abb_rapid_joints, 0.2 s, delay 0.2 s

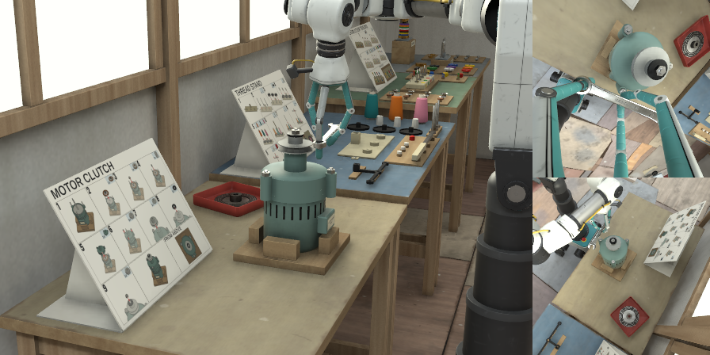R joints 92 45 -90 120 -96 100 -15, 401 -162 284, 6 -20 -98, -1 -98 20, 36, tips 0 -63 200, 4 2 198, -5 2 198. Torso joints 404. Base. Camera 59 1417 696, 28 -91 -29, -96 -29 1
MoveAbsJ [91.7,45.0,-90.4,119.8,-95.9,100.1,-15.5], vmax, fine, tool0;
g_MoveTo 36.4;
Set_thumb [0.0,-63.2,199.7];
Set_index [4.4,2.2,198.4];
Set_middle [-5.2,2.0,198.4];
Set_torso [404.4];
Set_base [0.0,0.0,0.0];

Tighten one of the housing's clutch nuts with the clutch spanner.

MoveAbsJ [86.2,30.9,-92.8,117.3,-101.4,97.7,-4.3], vmax, fine, tool0;
g_MoveTo 35.6;
Set_thumb [0.0,-66.8,198.5];
Set_index [2.0,2.2,197.4];
Set_middle [-1.8,2.0,197.5];
Set_base [0.0,-0.1,0.0];
